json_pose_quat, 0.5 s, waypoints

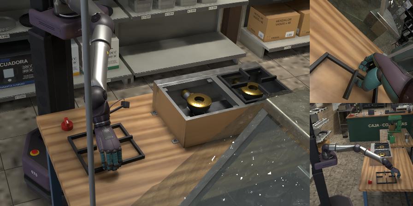R 719 -403 26, 0 0 -100, 93 -38 0, 32, tips 15 23 124, 21 70 125, 4 70 125, -13 71 121, -28 73 109. Base. Camera 1596 -1297 1126, -51 65 -56, 77 64 4
{"arm": {"position": [0.719, -0.403, 0.026], "rotation": [0.001, 0.830, 0.558, -0.001], "gripper": 0.032, "thumb": [0.015, 0.023, 0.124], "index": [0.021, 0.070, 0.125], "middle": [0.004, 0.070, 0.125], "ring": [-0.013, 0.071, 0.121], "little": [-0.028, 0.073, 0.109]}, "base": [0.000, 0.000, 0.000]}

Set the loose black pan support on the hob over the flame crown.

{"arm": {"position": [0.719, -0.403, 0.014], "rotation": [0.002, 0.830, 0.558, -0.001], "gripper": 0.024, "thumb": [0.015, 0.027, 0.124], "index": [0.021, 0.066, 0.125], "middle": [0.004, 0.065, 0.125], "ring": [-0.013, 0.066, 0.121], "little": [-0.028, 0.069, 0.109]}}
